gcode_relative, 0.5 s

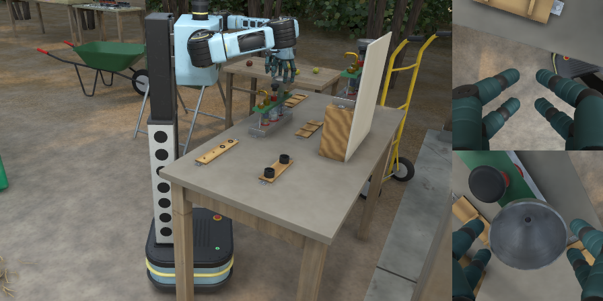R 413 94 1050, 0 0 -100, -36 93 0, 88, tips 19 -52 131, 19 52 131, -19 54 131, -19 -51 131. L 403 361 1009, 0 0 -100, -32 -95 0, 16, tips 18 16 131, 19 -16 131, -19 -16 131, -19 16 131. Base. Camera 117 -1476 1481, 3 89 -46, 100 -2 3

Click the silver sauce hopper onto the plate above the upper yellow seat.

T1 G91 G1 X-8.0 Y-11.7 Z85.5 A0.0 B0.0 C0.0 S88.3
T1 M100 (thumb) 0.1 3.0 -0.3
T1 M100 (index) 0.0 -1.9 0.1
T1 M100 (middle) 0.0 -3.6 0.1
T1 M100 (ring) 0.0 2.3 0.1
T2 G91 G1 X-0.3 Y0.0 Z0.2
